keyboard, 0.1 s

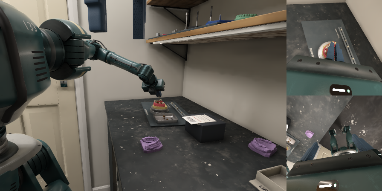R -32 -35 271, 0 100 0, -38 0 -92, 110. L 90 230 915, 37 65 66, 92 -14 -37, 5. Base. Camera 340, 0 25 97, 100 -1 0

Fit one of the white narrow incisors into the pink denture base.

L> a5 f4 w1 e1
